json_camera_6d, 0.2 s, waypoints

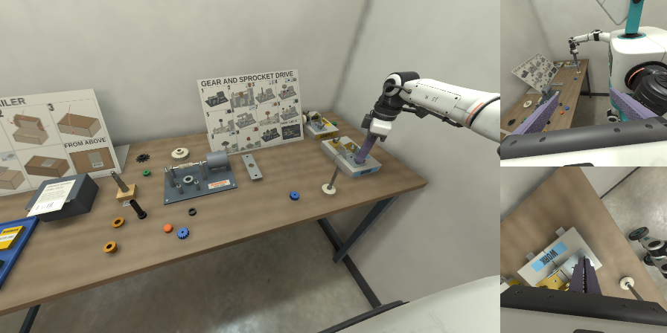R 401 -31 669, 0 73 68, -48 60 -64, 3. L -313 98 65, 76 1 65, 51 60 -61, 128. Base. Head -17 43. Camera 1361, 0 -73 -69
{"right": {"position": [0.401, -0.031, 0.669], "rotation": [0.880, 0.327, -0.345, -0.475, 0.602, -0.642], "gripper": 0.003}, "left": {"position": [-0.313, 0.098, 0.065], "rotation": [0.397, -0.800, -0.450, 0.515, 0.600, -0.612], "gripper": 0.128}, "base": [0.000, 0.000, 0.000], "head": [-0.302, 0.757]}

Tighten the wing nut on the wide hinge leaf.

{"right": {"position": [0.401, -0.031, 0.669], "rotation": [0.867, 0.342, -0.362, -0.498, 0.593, -0.633], "gripper": 0.024}, "left": {"position": [-0.313, 0.098, 0.066], "rotation": [0.397, -0.800, -0.450, 0.515, 0.600, -0.612], "gripper": 0.128}, "base": [0.000, 0.000, 0.000], "head": [-0.301, 0.758]}
